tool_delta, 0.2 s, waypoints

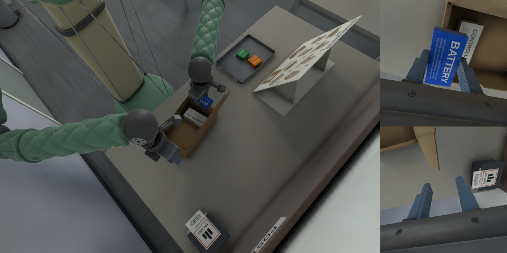R -119 657 156, 21 97 -14, 79 -25 -56, 40. L -19 799 447, 0 100 0, -59 0 -80, 46. Base. Camera 929, -8 93 37, 100 9 0

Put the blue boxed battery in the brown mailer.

R500500500 L504551498499500498496 B500500500
